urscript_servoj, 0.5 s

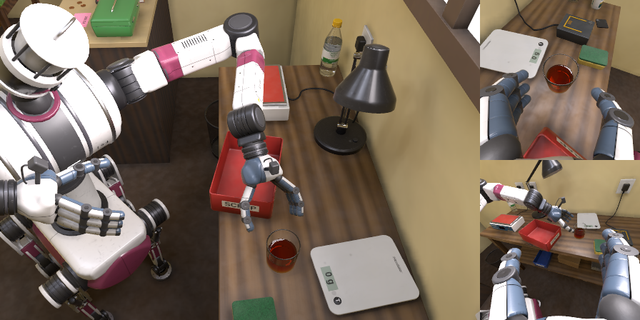R joints 159 60 77 144 85 25 -48, 477 -20 307, 40 84 -36, 90 -44 -1, 126, tips 0 -75 145, 23 74 147, 0 74 147, -23 74 147. L joints -37 110 -119 124 -113 -41 130, 673 252 119, 68 -33 -65, -44 -90 0, 101, tips 0 62 145, 23 -57 147, 0 -57 147, -23 -57 147. Torso joints 78. Camera 948 -162 881, -45 48 -75, 73 68 0
servoj([2.7795, 1.0539, 1.3450, 2.5103, 1.4916, 0.4426, -0.8449]) # right
rq_move(0) # right
set_thumb([0.000, -0.075, 0.145]) # right
set_index([0.023, 0.074, 0.147]) # right
set_middle([0.000, 0.074, 0.147]) # right
set_ring([-0.023, 0.074, 0.147]) # right
servoj([-0.6398, 1.9179, -2.0716, 2.1603, -1.9754, -0.7071, 2.2765]) # left
rq_move(50) # left
set_thumb([0.000, 0.062, 0.145]) # left
set_index([0.023, -0.057, 0.147]) # left
set_middle([0.000, -0.057, 0.147]) # left
set_ring([-0.023, -0.057, 0.147]) # left
set_torso([0.078])

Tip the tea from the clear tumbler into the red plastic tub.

servoj([2.7793, 1.0540, 1.3450, 2.5103, 1.4921, 0.4420, -0.8458]) # right
servoj([-0.7766, 2.0724, -2.0733, 2.0156, -2.1124, -0.6065, 2.3957]) # left
rq_move(66) # left
set_thumb([0.000, 0.058, 0.146]) # left
set_index([0.023, -0.053, 0.147]) # left
set_middle([0.000, -0.053, 0.147]) # left
set_ring([-0.023, -0.053, 0.147]) # left
